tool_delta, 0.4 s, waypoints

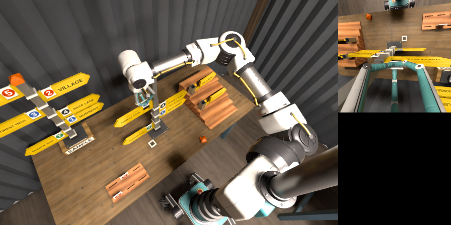R -99 731 525, 10 99 12, -99 11 -9, 0, tips 0 -5 199, 5 2 199, -8 5 199. Base. Camera 1104, 3 84 53, 100 -3 0

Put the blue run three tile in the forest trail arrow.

R502501513500500500505t500510496i485493493m515490493 B500500500
